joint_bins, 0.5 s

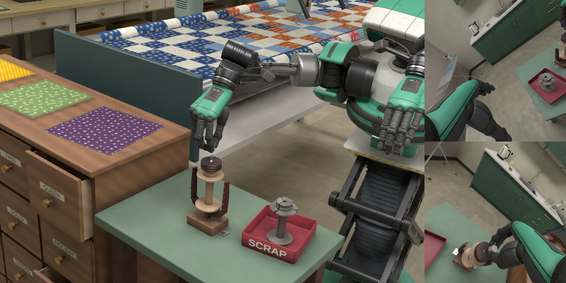R joints 105 47 -69 79 67 -82 32, 669 -269 227, -1 0 -100, 100 -5 -1, 9, tips 16 35 125, 24 58 126, 7 60 125, -10 43 56, -22 42 51. L joints 123 41 -76 105 79 -96 62, 525 103 308, 0 0 -100, -100 0 0, 96, tips 15 12 123, 21 -106 124, 4 -106 125, -13 -107 122, -28 -104 102. Torso joints 170. Base. Camera 1645 346 780, -76 -48 -43, -55 83 6

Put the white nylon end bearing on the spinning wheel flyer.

127 128 128 129 127 129 130 0 128 128 128 128 128 128 128 128 128 128 128 128 128 128 128 128 128 128 128 128 128 128 255 128 128 128 128 128 128 128 128 128 128 128 128 128 128 128 128 128 128 128
